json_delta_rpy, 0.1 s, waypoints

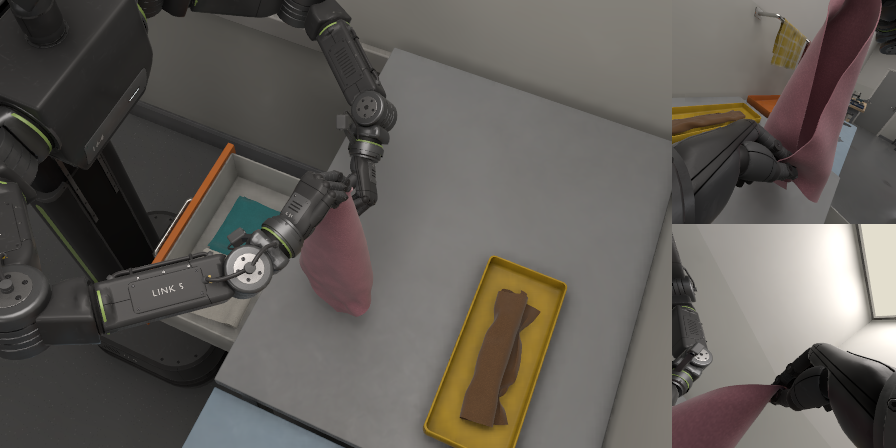R 580 -33 1258, 42 71 -56, -6 64 77, 0, tips 12 32 106, 20 40 105, 6 42 106, -9 36 47, -18 35 43. L 537 29 1041, -45 -74 -50, -86 51 2, 0, tips 13 -33 106, 21 -41 105, 4 -40 106, -9 -36 47, -18 -35 43. Base. Camera 806 -530 2172, -20 42 -88, 91 42 -1

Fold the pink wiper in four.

{"right": {"position": {"x": -4.7, "y": -6.3, "z": -1.5}, "rotation": {"roll": -3.7, "pitch": 0.1, "yaw": -5.9}, "thumb": {"thumb_x": 1.5, "thumb_y": 14.4, "thumb_z": -5.5}, "index": {"index_x": -2.2, "index_y": -5.6, "index_z": -2.4}, "middle": {"middle_x": -1.2, "middle_y": -6.7, "middle_z": -3.1}, "ring": {"ring_x": -0.1, "ring_y": 0.2, "ring_z": -0.2}, "little": {"little_x": 0.3, "little_y": 0.0, "little_z": 0.0}}, "left": {"position": {"x": -2.2, "y": 11.1, "z": 12.5}, "rotation": {"roll": 4.9, "pitch": -2.0, "yaw": 0.9}, "thumb": {"thumb_x": 0.1, "thumb_y": -15.1, "thumb_z": -4.8}, "index": {"index_x": -2.0, "index_y": 6.4, "index_z": -2.8}, "middle": {"middle_x": 0.0, "middle_y": 5.9, "middle_z": -3.8}, "ring": {"ring_x": -0.2, "ring_y": -0.2, "ring_z": -0.2}, "little": {"little_x": 0.6, "little_y": 0.7, "little_z": 0.6}}, "base": {"forward": 0.2, "left": 0.0, "turn_left": 0.0}}
